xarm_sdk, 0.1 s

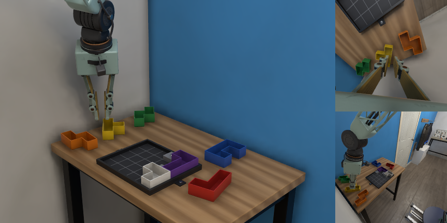R 864 563 88, 17 22 -96, -80 60 0, 19. Camera 127 -513 607, 64 67 -37, 72 -69 0
arm.set_servo_cartesian([863.6, 562.7, 87.7, 179.8, 16.3, -127.2])
arm.set_gripper_position(92)

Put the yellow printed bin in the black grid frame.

arm.set_servo_cartesian([863.6, 562.7, 71.7, 179.8, 16.3, -127.2])
